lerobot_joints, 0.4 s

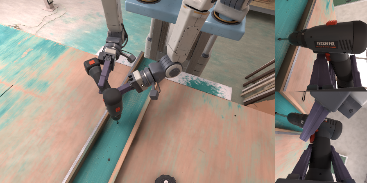R joints 5 55 132 162 88 -101, 801 -152 200, 96 23 -15, 11 18 98, 43. L joints -21 57 109 148 55 98, 797 -129 152, 60 -70 -40, 26 -30 92, 0. Torso joints 770. Camera 1069 71 659, -54 -19 -82, -38 92 4
{"right_j1.pos": 4.7, "right_j2.pos": 55.1, "right_j3.pos": 132.2, "right_j4.pos": 162.0, "right_j5.pos": 88.3, "right_j6.pos": -100.9, "right_grip.pos": 54, "left_j1.pos": -21.2, "left_j2.pos": 56.6, "left_j3.pos": 109.3, "left_j4.pos": 147.6, "left_j5.pos": 54.5, "left_j6.pos": 98.4, "left_grip.pos": 0, "t1.pos": 770.4}

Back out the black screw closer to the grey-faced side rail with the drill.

{"right_j1.pos": 5.9, "right_j2.pos": 54.6, "right_j3.pos": 131.7, "right_j4.pos": 158.3, "right_j5.pos": 86.0, "right_j6.pos": -101.8, "right_grip.pos": 41, "left_j1.pos": -21.2, "left_j2.pos": 55.5, "left_j3.pos": 109.8, "left_j4.pos": 147.4, "left_j5.pos": 54.3, "left_j6.pos": 98.6, "left_grip.pos": 0, "t1.pos": 770.2}
